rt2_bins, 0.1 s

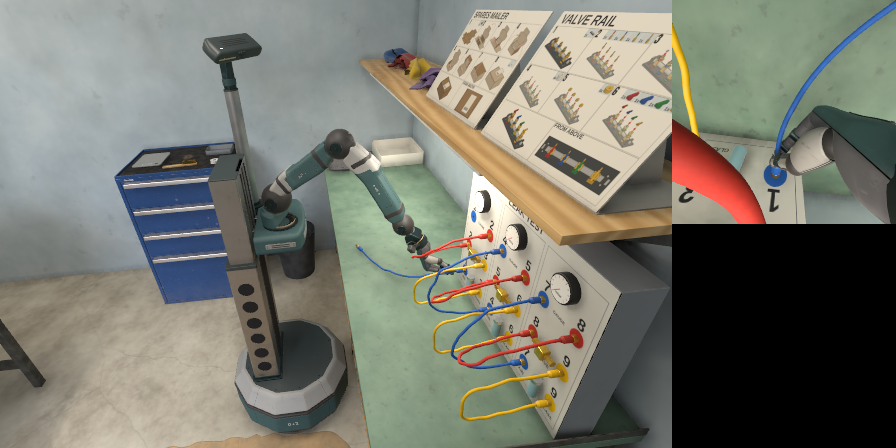R 652 -270 76, 82 -53 -22, -7 28 -96, 0, tips 16 38 125, 16 54 126, 7 43 71. Base. Camera 191 -1246 909, 6 85 -52, 99 -10 -6

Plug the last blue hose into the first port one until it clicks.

0 131 129 129 128 128 128 255 128 128 128 128 128 128 128 128 128 128 128 128
